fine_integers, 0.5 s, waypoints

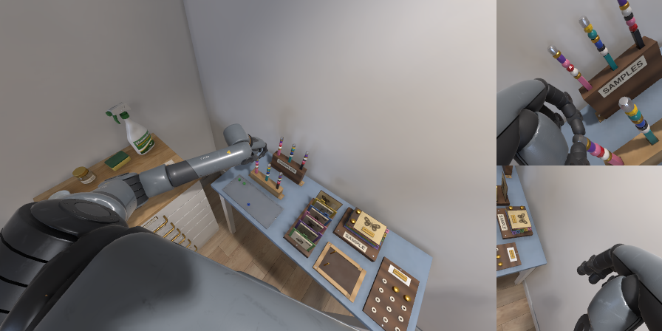R 253 -682 1361, -25 -12 -96, 93 24 -28, 96, tips 17 -13 122, 29 106 123, 6 107 125, -18 107 121. L 595 176 957, 1 1 -100, -93 36 0, 0, tips 17 -34 107, 25 -57 109, 6 -44 65, -13 -41 58. Base. Head 22 53. Camera 118 27 1560, 56 23 -80, 37 -93 0
25292,-68179,136133,-18248,-23636,3780,9600,1685,-1273,12193,2906,10599,12348,560,10702,12460,-1797,10682,12107,59540,17565,95741,-17638,25844,95,27,1721,-3357,10723,2482,-5677,10908,560,-4392,6477,-1339,-4128,5778,0,0,0,3813,9226

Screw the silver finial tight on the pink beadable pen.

25334,-68128,136155,-18248,-23634,3788,9600,1682,-1267,12195,2905,10594,12350,560,10697,12462,-1797,10676,12109,59603,17465,95632,-12220,28818,51,0,2092,-5339,9691,2384,-3784,9619,560,-4440,6367,-1332,-4179,5724,-2,1,-2,3801,9225
